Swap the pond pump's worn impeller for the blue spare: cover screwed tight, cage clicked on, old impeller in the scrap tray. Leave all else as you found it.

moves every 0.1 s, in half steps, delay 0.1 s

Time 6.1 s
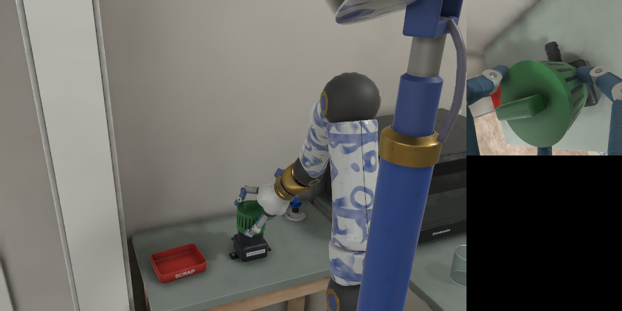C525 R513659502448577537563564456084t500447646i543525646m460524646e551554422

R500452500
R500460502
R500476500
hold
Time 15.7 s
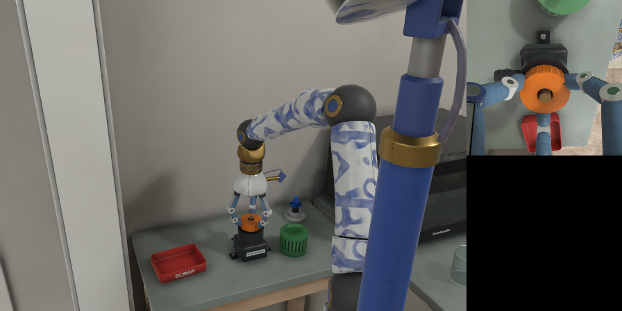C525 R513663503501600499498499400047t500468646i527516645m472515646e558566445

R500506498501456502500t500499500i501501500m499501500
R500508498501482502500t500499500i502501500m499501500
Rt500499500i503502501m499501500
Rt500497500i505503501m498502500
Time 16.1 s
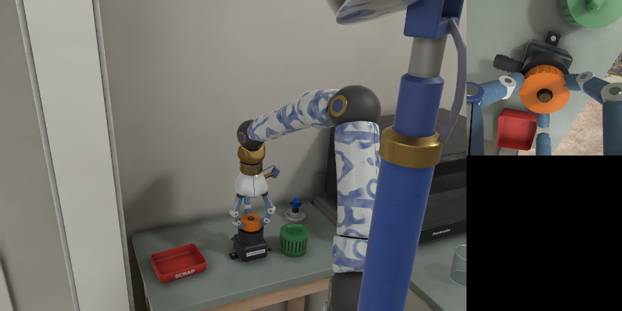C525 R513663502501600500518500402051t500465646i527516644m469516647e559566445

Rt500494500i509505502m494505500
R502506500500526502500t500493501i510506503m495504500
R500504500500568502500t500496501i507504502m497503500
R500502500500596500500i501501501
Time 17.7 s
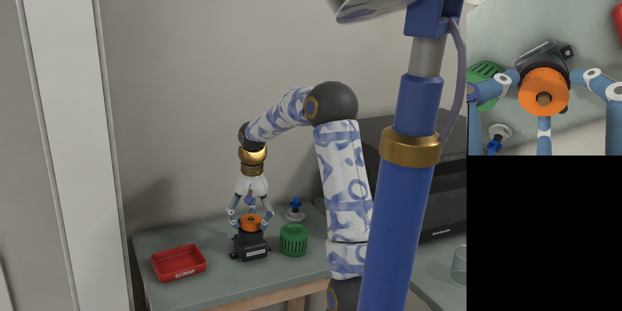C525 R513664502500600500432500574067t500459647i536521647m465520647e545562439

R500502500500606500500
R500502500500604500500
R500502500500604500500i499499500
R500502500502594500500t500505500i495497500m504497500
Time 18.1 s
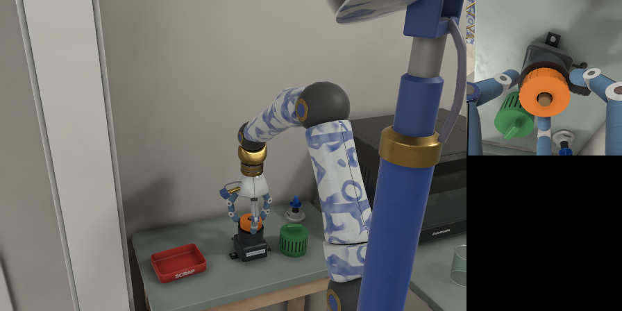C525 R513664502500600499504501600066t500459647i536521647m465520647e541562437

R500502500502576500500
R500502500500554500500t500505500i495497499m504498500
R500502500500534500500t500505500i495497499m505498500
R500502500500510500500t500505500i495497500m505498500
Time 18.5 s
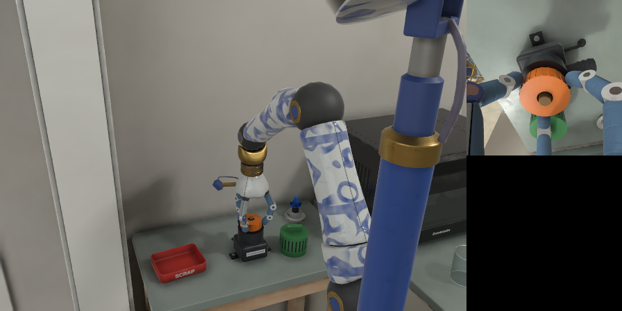C525 R513664502500600500546500589056t500465647i531518647m469518647e539562436

R500502500500486500500t500503499i497498499m503497499
R500502500500454500500t500507498i490495497m509493497
R500502500500420500500t500512496i484491494m516490494
R500502500500400500500t500514496i483490494m518490494
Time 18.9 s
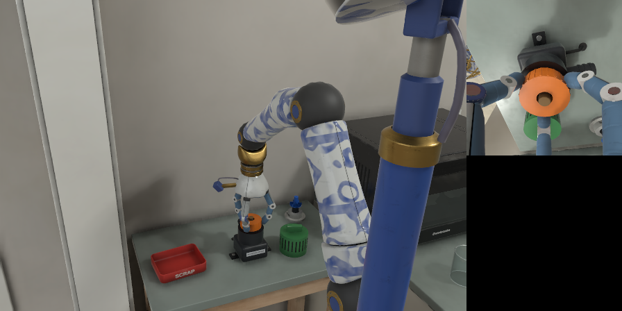C525 R513664502500600500516500599053t500466647i529517646m469517647e540562437

R500500500500396500500i484490494
R500500500500396500500t500513496m518491494
R500500500500396500500
R500500500500396500500
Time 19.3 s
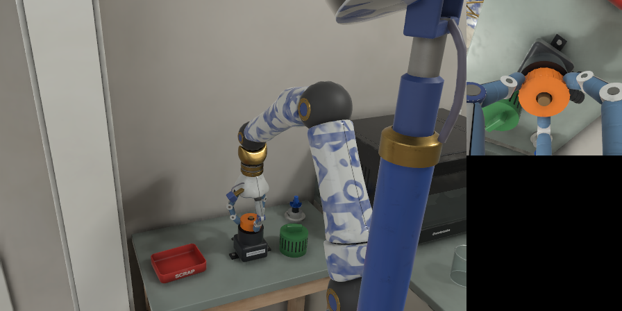C525 R513664502500600500442500582052t500466647i529517646m470517647e544562438

R500500500500394500500
R500500500500394500500
R500500500500396498500
R498500500500396498500
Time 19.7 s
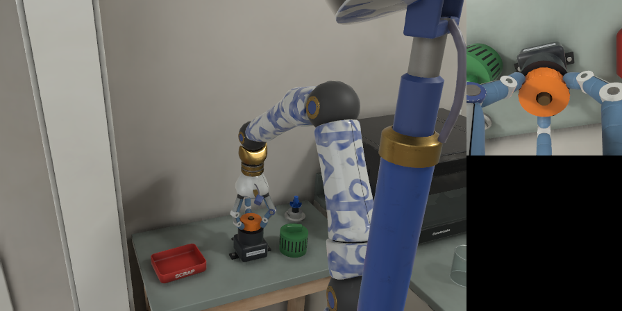C525 R513664502500600500401500517052t500466647i529517646m470517647e548562440

R498500500500396500500e526504512
R498500500500396500500
R500500500500396500500
R498500500500396500500
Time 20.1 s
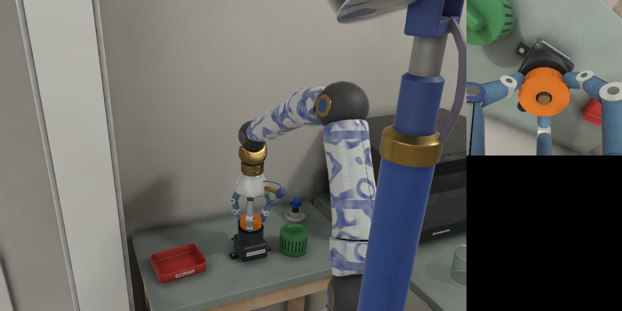C525 R513664502500600500418500443052t500466647i529516646m470517646e553563442

R498500500500396500500
R498498500500394500500
R498496500500394500500
R499496498500408500500i484492495m516490494
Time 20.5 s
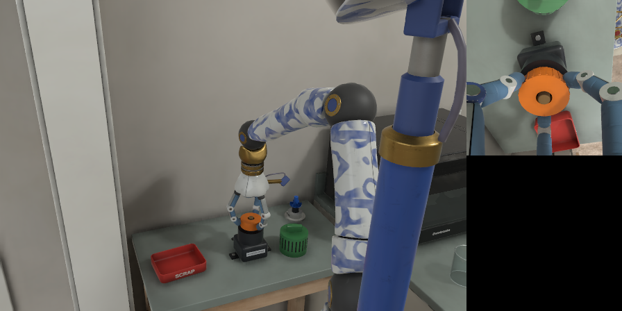C525 R513663503500600500482500402052t500466647i530516646m471517647e557565444

R499496498500428500500
R499496498500454500500
R500500500
R500502500500496500500
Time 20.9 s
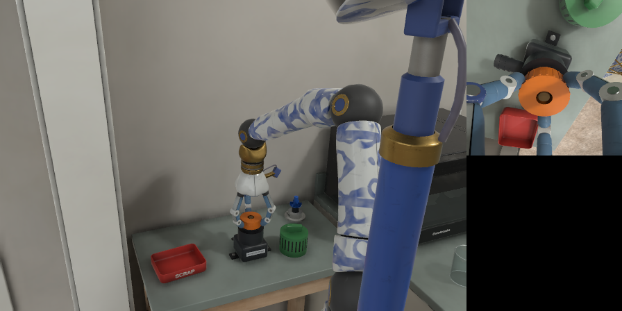C525 R513662502500600500518500402052t500466647i530516646m471517646e560565445

hold
hold
R500490500
R500470500i483493494m515490494
R501458502
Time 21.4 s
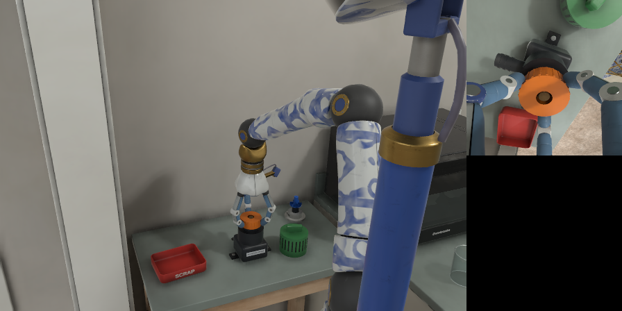C525 R513660503500600500518500402052t500466647i529516646m471517646e560564444

R506456510
R515474530i486492495m515489494
R527504552
R534536566
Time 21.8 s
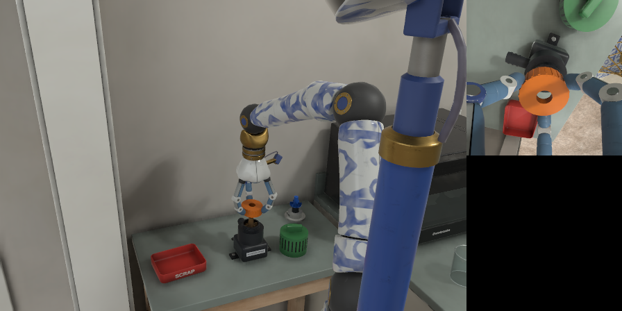C525 R515653507500600500518500402051t500466647i528517646m470517646e561566445

R537556570
R537568570
R535574568
R532578563
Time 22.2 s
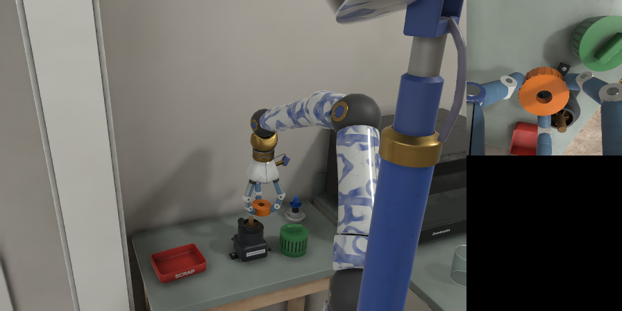C525 R523665522500600499518499402051t500466647i528517646m470517646e563577458

R531580559i487491495m515488494
R524574547
R515564530502500499500
R507548514
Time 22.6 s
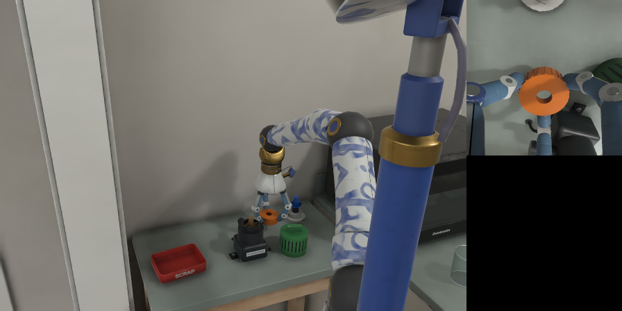C525 R529681533500600499518499402051t500466647i528516646m470517646e563588467

R503536505i488491495m515489494
R500524500t500506498i494496498m507495498
R498514500t500499500i500501500m500500501
Ri501501501m499501500
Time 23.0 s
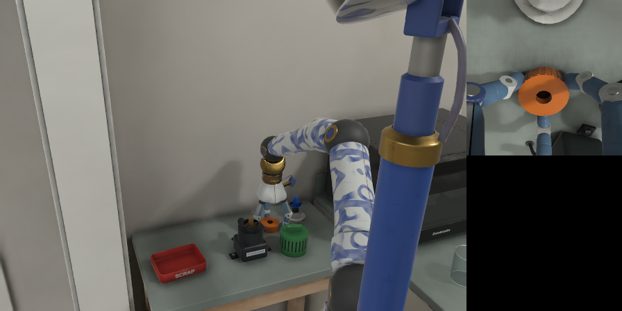C525 R529687534500600500518500402052t500465647i528516645m470517647e563591468

Rt500499500i501501501m499501500
Rt500498500i501501500m499501499
Rt500497500i502501500m497501500
Rt500494500i507504500m494503500
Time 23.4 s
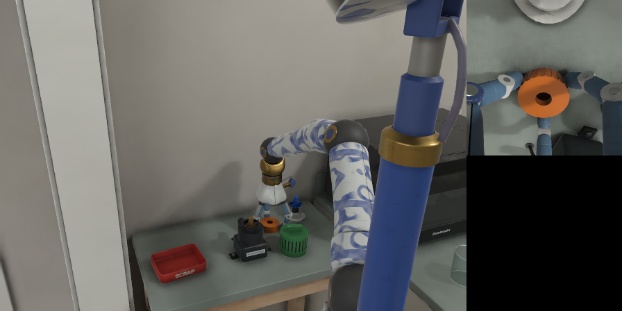C525 R529687534500600500518500402057t500463647i530518646m468518647e563591468

Rm496503500
Rt500497500
R500494498i502501500
R500474498
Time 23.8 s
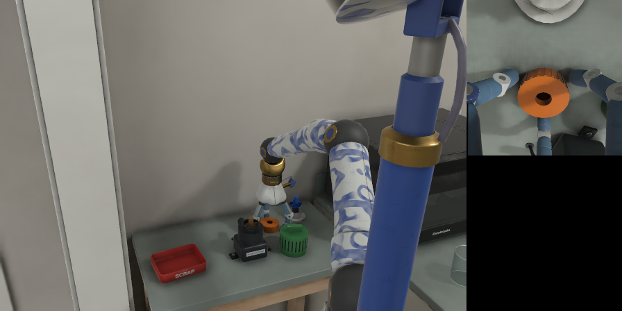C525 R529687534500600500518500402069t500458647i536521646m464521647e563591468

R496452491t500504500i496498500m504498500
R486440474t500504499i495497499m505497499
R478434456t500501500i500499500m501499500
R471432442t500505500i497498500m504498500
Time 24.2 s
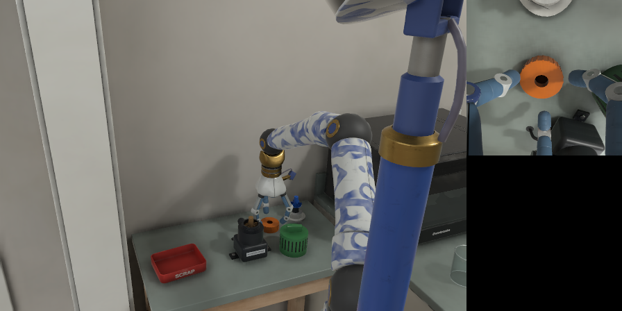C525 R527677530500600500518500402061t500461646i533519646m467519646e563582462

R468432435t500509501i493496501
R465434432t500505500i492495500m504498500
R463440432t500505500m506496500
R465450432t500506500i496497500m508495500
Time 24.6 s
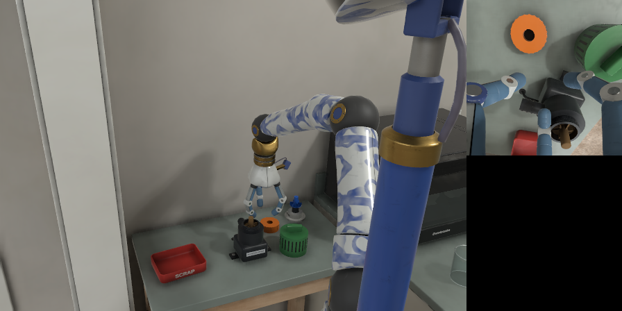C525 R520662517500600501518501402050t500467647i527516647m470517646e561569450

R468464437t500510500i493496500m510494500e498468458
R472488446t500505500i496498500m505497500
R478510462t500506500i496498500m504498500
R488524481t500502499i498499499m502499499
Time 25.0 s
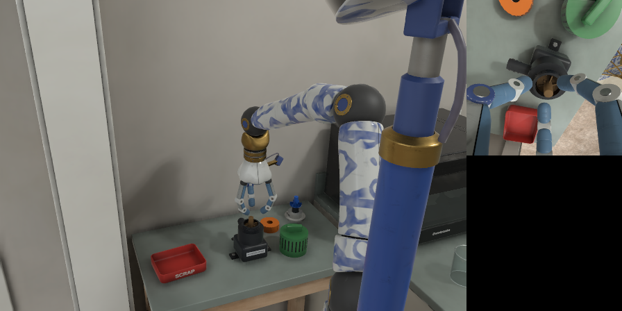C525 R514656504500600501518501402033t500476647i522512647m479512646e560564443

R497532493t500506498i493496497m507496497
R500532500t500504500i497499500m503498500
R500526500i498499501m502499501
R500514500t500503501i499499502m501499502
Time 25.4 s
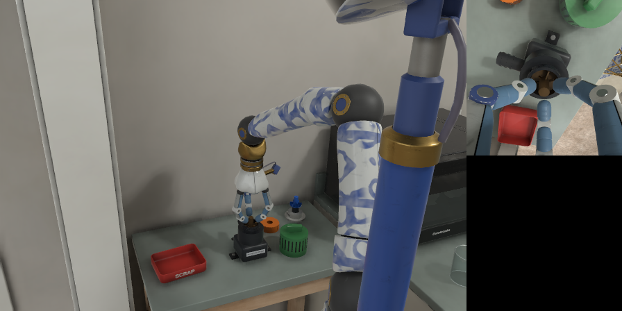C525 R513662502500600500518500402023t500481646i518510645m483510645e560566445

Rt500504501i497498501m503498501
Rt500505500i496498500m504498500
Rt500505500i495497500m505497500
Rt500506500i495497500m505497500
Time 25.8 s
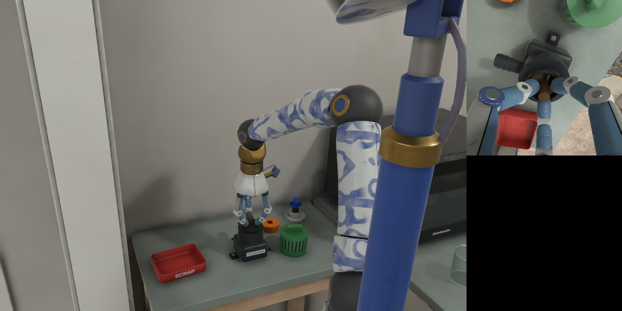C525 R513663502500600500518500402015t500486647i515508647m486508647e560566445

Rt500503500i495497500m505497500
Rt500502499i498499499m502499499
Rt500508495i490494494m509495494
R500496500t500514492i483490489m516491489
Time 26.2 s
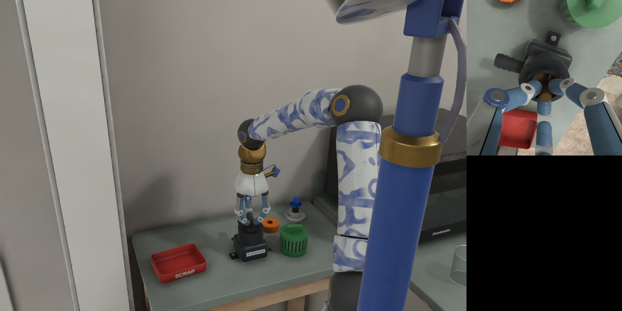C525 R513662502500600500518500402011t500488647i513507648m489506647e560566445

R500476500t500517490i479488486m520488486
R500456500
R500444500t500513493i483490489m516491490
R496444499500502502500t500512494i484490490m515491491
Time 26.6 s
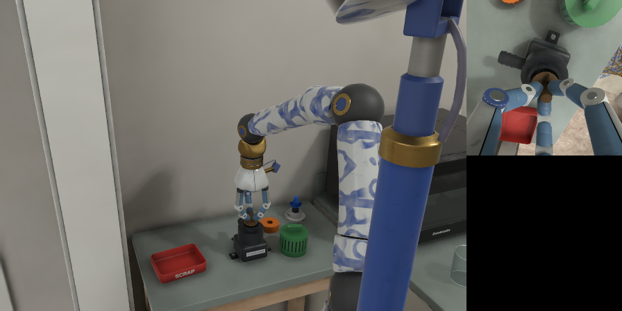C525 R513656502500600500518500402008t500490646i512507647m490506646e560563442

R485458494499504506500t500514493i482489488m517490489
R470478487500508510500t500515492i480488487m519489488
R451500480500514518500t500516491i480488486m519489487
R438516475500520527500
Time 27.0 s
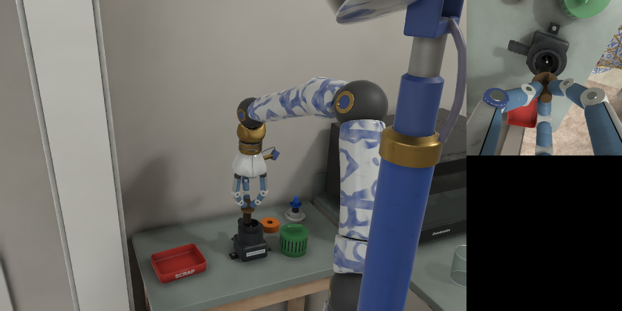C525 R508648501495600500514501401008t500490646i512507647m490506646e560561439

R434524476499522531500
R434528474499522531500
R432530474497522530500
R434530474495522532500
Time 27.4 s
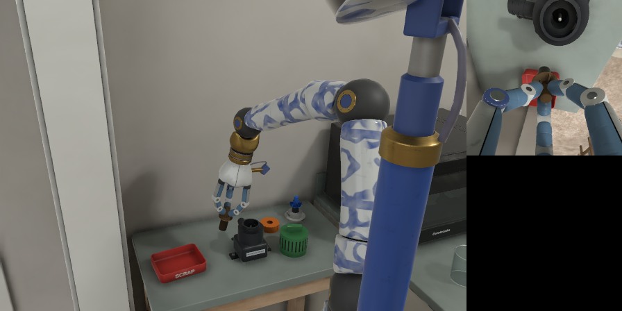C525 R493653495474597502498501400008t500490646i512507646m490506646e560561438

R436532475494522534500
R436534475492522533500
R440536476493520531500
R443538478491520531500
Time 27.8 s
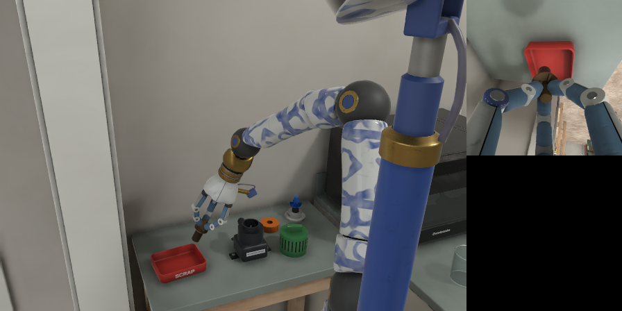C525 R478659489453588503482494402008t500490646i512507646m490506646e562564442

R451536480491518531500
R461534484489516528500
R476526490491512522500
R491518496494508515500
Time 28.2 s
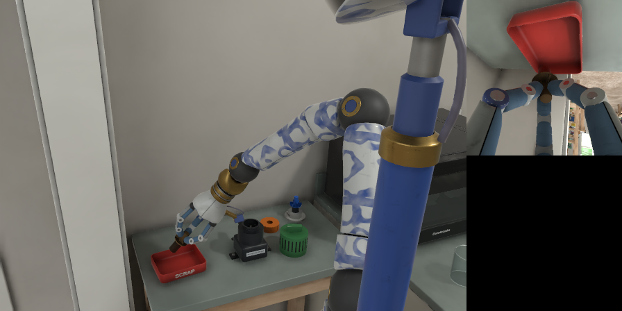C525 R468666486437577504472482406008t500490646i512507646m490506646e566571451

hold
R500504500
hold
hold
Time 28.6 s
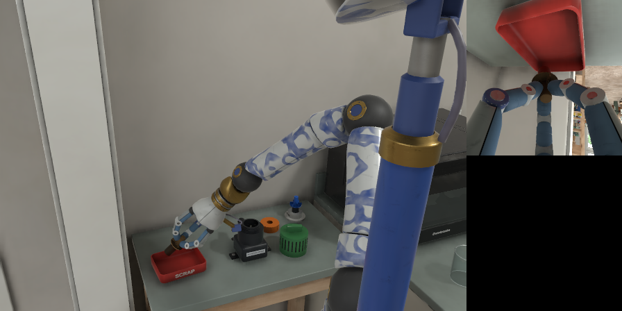C525 R467667485433574504471479407008t500490646i512507646m490506646e568573453

R500526500
R500546500
R500548500
R500536498t500512494i485490491m515492492
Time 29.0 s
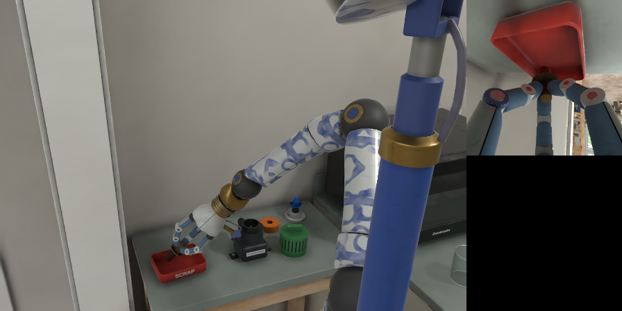C525 R467674485433574504471479407008t500490646i512507646m490506646e568577457

R500522498t500504498i494497497m505497497
R500510500t500499500i500501500m499500500
Rt500499500i501501500m499500500
Rt500498500i501501500m499501500
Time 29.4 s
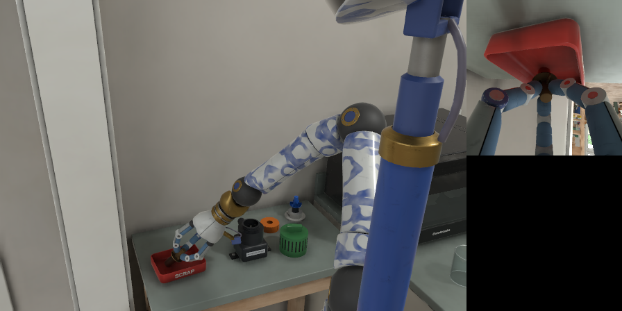C525 R467677485433574504471479407012t500488647i513508647m488506647e567578459

R500502500t500498499i502501499m498501499
Rt500494499i504502499m495503499
Rt500490500i508504500m492505500
hold
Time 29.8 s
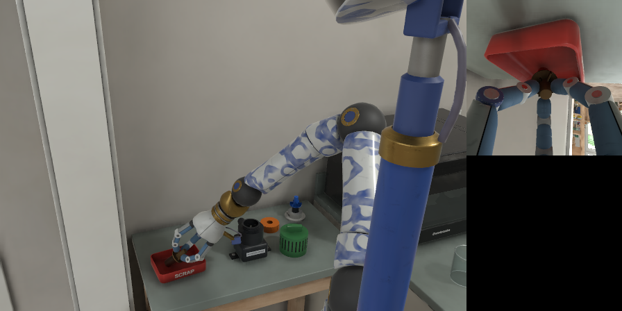C525 R467677485433574504471479407022t500481646i517510646m484509646e567578459

R500498500i503502501
R500478500t500498500i501501500
R505456503500500498500
R524450518500498490500
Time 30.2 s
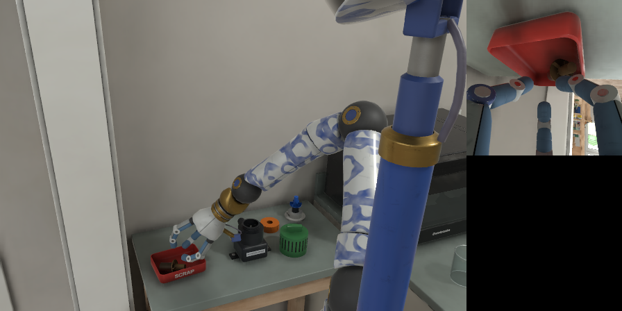C525 R468672486434575504471479407032t500476646i521512647m480512646e568575456

R545456537502496482500
R563464554503496478500
R577472564501496478500e498478473
R585480567501496480500
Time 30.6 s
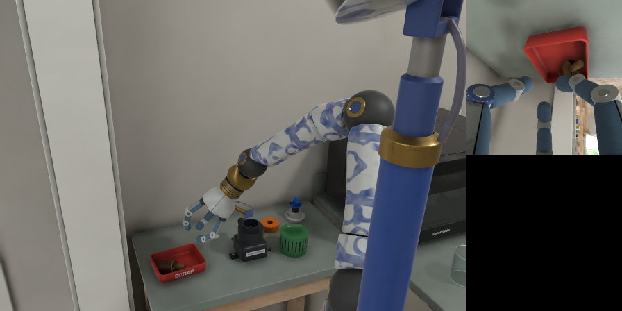C525 R481663496445583504471485406032t500476646i521512647m480512646e567568448

R585484567501496480500
R584486569501496480500
R584488569501496480500
R584492569501496480500
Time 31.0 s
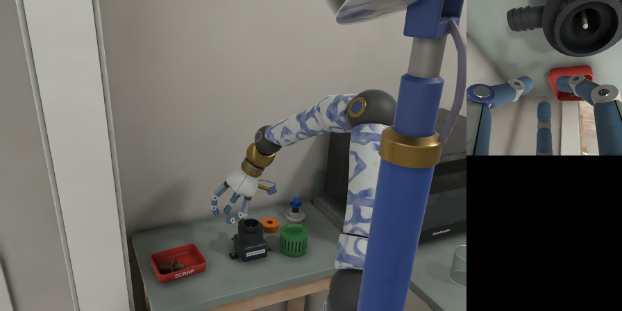C525 R499660511457590503472490405032t500476646i521512647m480512646e569569449

R585494567500496482500
R584496569500496482500
R586496570501496480500
R584498569501496480500
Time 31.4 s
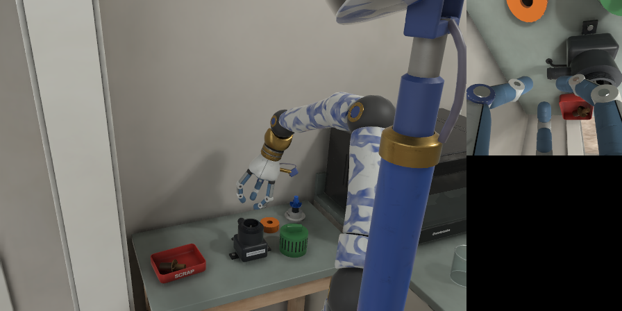C525 R518658525470595501474493404032t500476646i521512647m480512646e570574454

R584500569501496480500
R584504569501496480500
R582508569501496480500
R581512566501494478500
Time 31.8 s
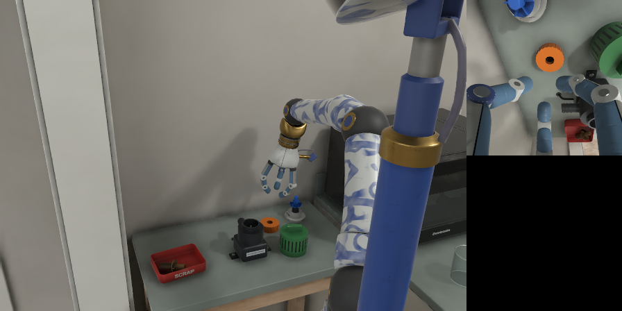C525 R537658540484599501476497403032t500476646i521512647m480512646e569583462

R574518563499494477500
R554522548499496479500
R532526530500496484500
R513518513502498490500
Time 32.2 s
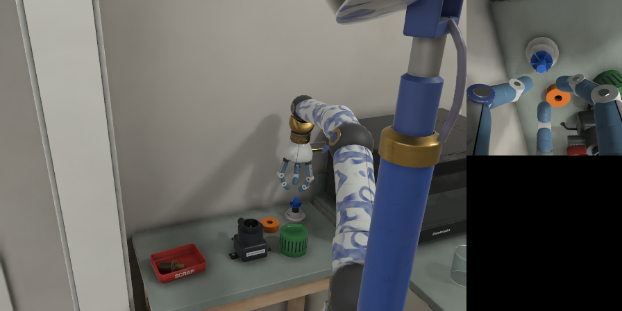C525 R550662550498600499479499402032t500476646i521512647m480512646e565595471

hold
R500502500500500498500
hold
hold
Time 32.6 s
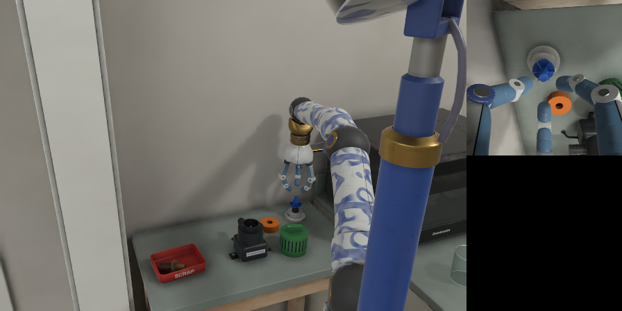C525 R550663551500600500479500402032t500476646i521512647m480512646e565596471

R501520502
R501538502t500502500i498498500m502499500
R500546502t500502499i497498499m502499499
R500540500t500506498i492495497m507496497
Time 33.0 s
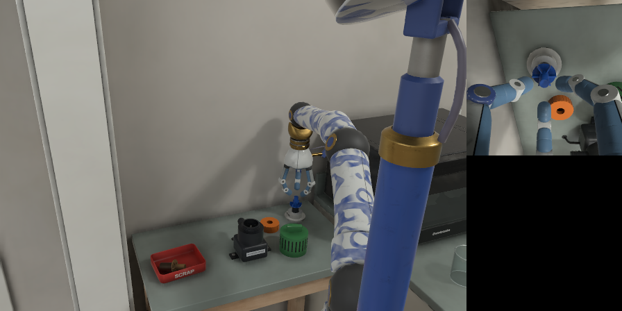C525 R550669551500600500479500402029t500477646i520511646m481511646e565598472

R500532500t500504500i496498500m503498500
R500524500
R500514500t500502502i498499502m501499502
Rt500503501i497498501m503499501
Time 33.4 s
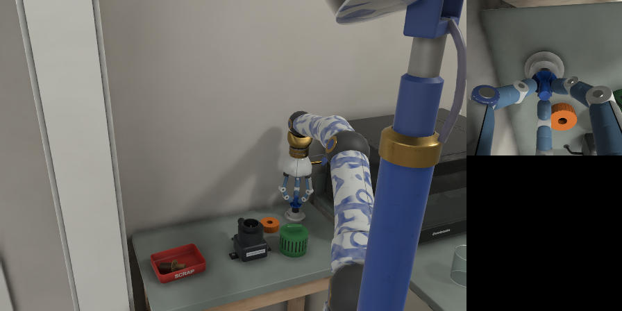C525 R550674551500600500479500402021t500482646i516509647m484509646e566599472

Rt500505500i496498500m504498500
Rt500506500i495497500m504497500
Rt500505500i495497500m504497500
Rt500501500i499499500m504498500
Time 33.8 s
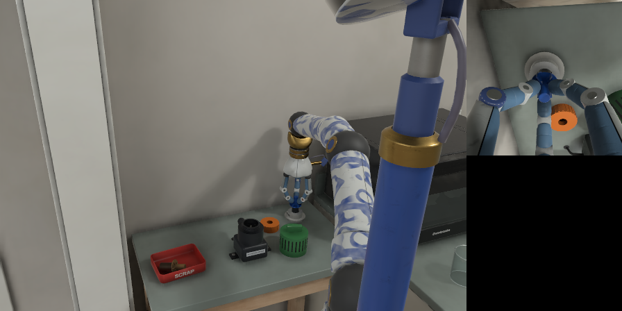C525 R550674551500600500479500402011t500487647i512507648m488507647e566599472

R500490500t500503498i496497497m503498498
R500474500t500508496i489494494m509495495
R494462492t500512494i485492491m512493492
R484458480t500511495i486492492
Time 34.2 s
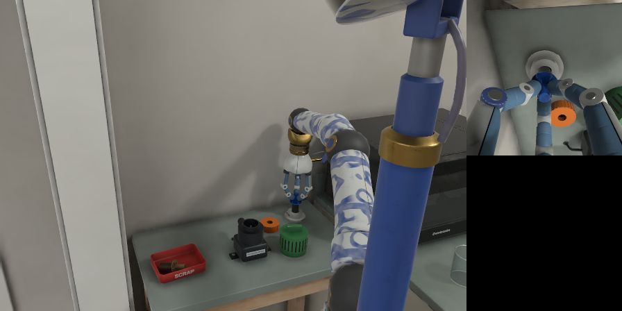C525 R550669551500600500479500402009t500488647i511507647m489506646e565597471

R469458458t500511494i486491491m513493492
R453458438t500512494i484490490m514492491
R442458425t500513493i483489489m515492490
R438462422
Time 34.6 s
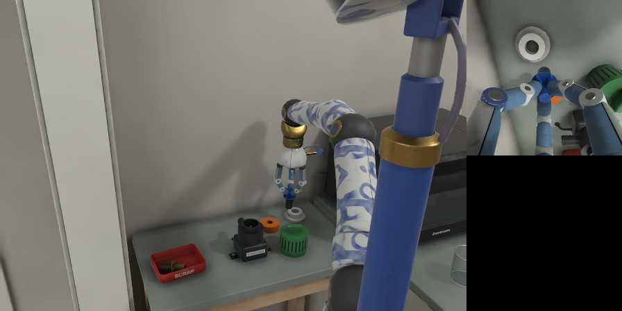C525 R541659539500600500480500402008t500488646i511506647m489506646e565582462

R438466422m515492491
R438468422
R437470419
R437472419
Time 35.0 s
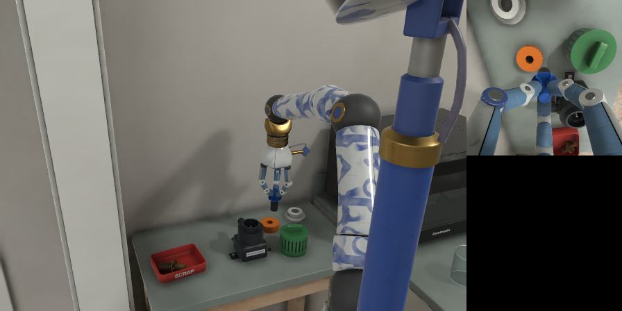C525 R528652522500600501480501402008t500488646i511506647m489506646e561569450

R436474421
R438478424
R449488437
R464500454
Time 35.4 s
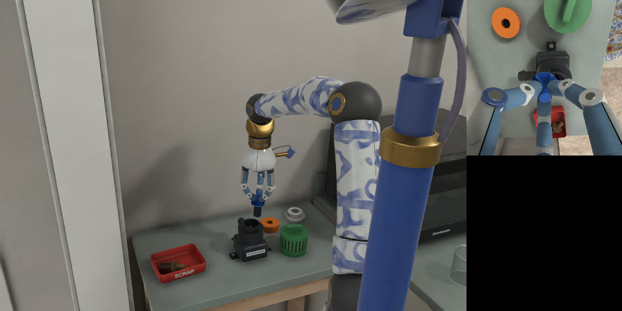C525 R515647506500600500480501402008t500488646i511506647m490506646e557562440

R481504475
Rt500510495i486491492m511493494
Rt500509496i488492493m510494495
hold
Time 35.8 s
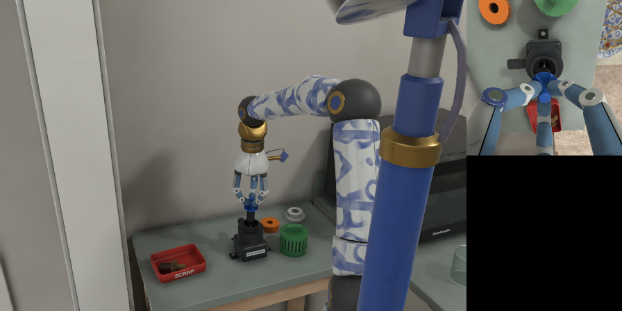C525 R513648503500600500480500402009t500488646i511506647m489506646e556561438

R500504500
R500512500
R498522501
R498526501
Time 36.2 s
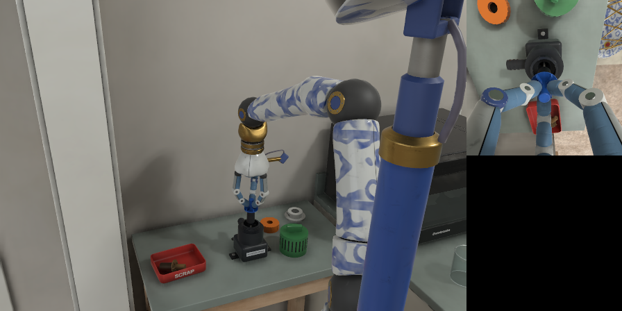C525 R513650503500600500480500402009t500488647i511506647m489506646e556561439

R500526500
R502526500
R502528500
R500530500
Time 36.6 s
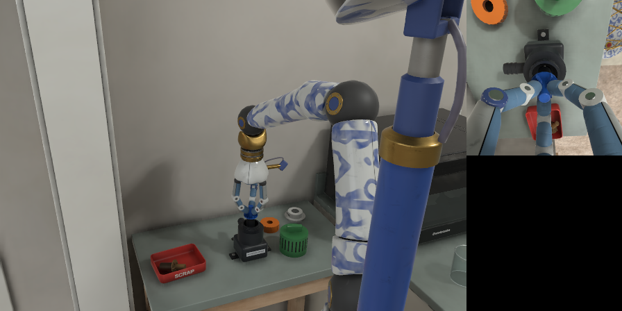C525 R513655503500600500480500402009t500488647i511506647m489506646e556563441

R500532500
R500534500
R500532500
R500522500502502500500
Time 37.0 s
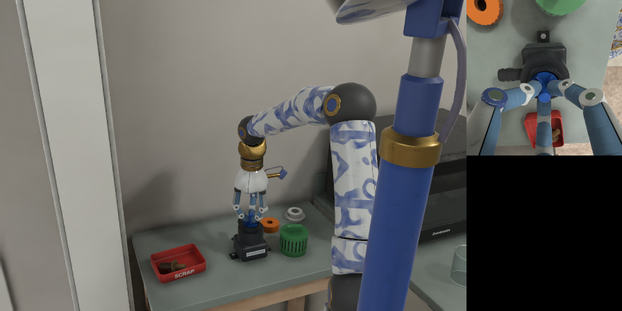C525 R513662503500600499480500402009t500488647i511506647m489506646e556564444

hold
Rt500510495m511494493
Rt500511494i486490491m513493492
R500504500
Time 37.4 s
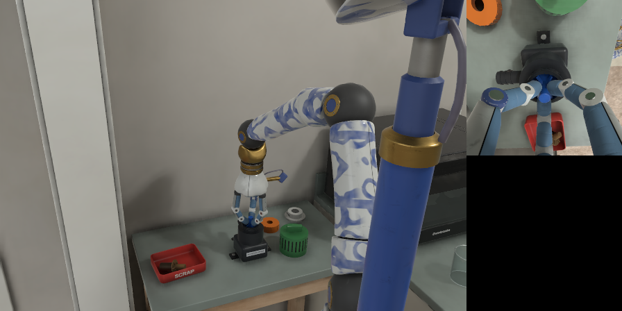C525 R513663503500600500479500402009t500488646i511506647m489506646e556564443

R500504500500494500500t500505498i494496497m506497498
R500504500500490500500t500499500i500501500m499500500
R500490500500492500500t500499500i501501500
R500470500i500499500
